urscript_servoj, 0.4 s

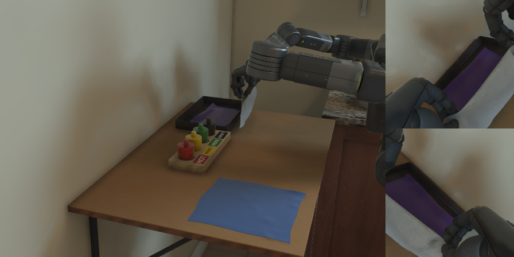R joints 75 55 -65 113 -121 75 -137, 509 -219 1035, 5 1 -100, 98 20 5, 0, tips 17 46 121, 24 61 125, 6 59 125, -10 43 56, -22 42 51. L joints 100 16 -95 100 58 -76 79, 497 -40 1036, 5 1 -100, -98 20 -5, 0, tips 16 -40 123, 23 -54 125, 6 -53 124, -10 -43 56, -22 -41 51. Torso joints 319. Base. Camera 23 1507 1531, 37 -86 -36, -92 -40 1
servoj([1.3173, 0.9643, -1.1342, 1.9639, -2.1180, 1.3060, -2.3860]) # right
rq_move(255) # right
set_thumb([0.017, 0.046, 0.121]) # right
set_index([0.024, 0.061, 0.125]) # right
set_middle([0.006, 0.059, 0.125]) # right
set_ring([-0.010, 0.043, 0.056]) # right
set_little([-0.022, 0.042, 0.051]) # right
servoj([1.7475, 0.2784, -1.6636, 1.7526, 1.0185, -1.3292, 1.3730]) # left
rq_move(255) # left
set_thumb([0.016, -0.040, 0.123]) # left
set_index([0.023, -0.054, 0.125]) # left
set_middle([0.006, -0.053, 0.124]) # left
set_ring([-0.010, -0.043, 0.056]) # left
set_little([-0.022, -0.041, 0.051]) # left
set_torso([0.319])
set_base([0.000, 0.000, 0.0000])

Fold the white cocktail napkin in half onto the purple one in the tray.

servoj([1.2773, 0.9236, -1.1579, 1.8816, -2.1939, 1.2213, -2.4076]) # right
set_thumb([0.017, 0.057, 0.116]) # right
set_index([0.022, 0.050, 0.121]) # right
set_middle([0.005, 0.050, 0.120]) # right
set_ring([-0.010, 0.044, 0.055]) # right
set_little([-0.021, 0.041, 0.052]) # right
servoj([1.6986, 0.2659, -1.6953, 1.6759, 0.9368, -1.2646, 1.3485]) # left
set_thumb([0.018, -0.056, 0.116]) # left
set_index([0.021, -0.045, 0.121]) # left
set_middle([0.005, -0.045, 0.120]) # left
set_little([-0.021, -0.041, 0.051]) # left
set_base([0.000, 0.000, -0.0002])
